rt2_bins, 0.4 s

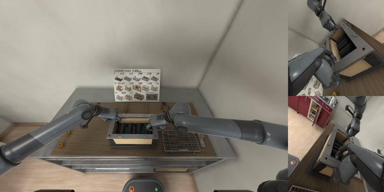R 399 -66 136, 0 2 -100, 19 98 2, 11, tips 17 27 107, 26 64 109, 6 45 64, -13 42 57. L 464 197 137, 21 0 -98, -17 98 -4, 11, tips 17 -27 108, 25 -64 109, 6 -45 63, -14 -43 56. Base. Head 0 45. Camera 132 0 694, 71 0 -71, 0 -100 0

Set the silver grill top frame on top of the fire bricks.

0 128 128 121 128 128 128 255 128 128 128 128 128 128 128 128 128 128 128 128 127 128 121 128 128 128 255 128 128 128 128 128 128 128 128 128 128 128 128 128 128 128 128 128
